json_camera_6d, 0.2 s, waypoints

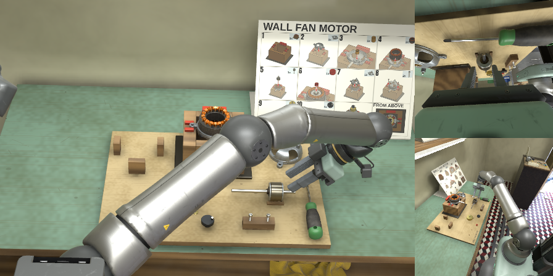R 198 97 1600, -74 51 44, 1 65 -76, 36. Base. Camera 1191, 4 -75 -65
{"arm": {"position": [0.198, 0.097, 1.600], "rotation": [0.674, 0.557, 0.485, 0.006, 0.653, -0.757], "gripper": 0.036}, "base": [0.000, 0.000, 0.000]}

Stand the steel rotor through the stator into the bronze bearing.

{"arm": {"position": [0.197, 0.113, 1.612], "rotation": [0.674, 0.548, 0.495, 0.023, 0.654, -0.756], "gripper": 0.036}, "base": [0.000, 0.000, 0.000]}
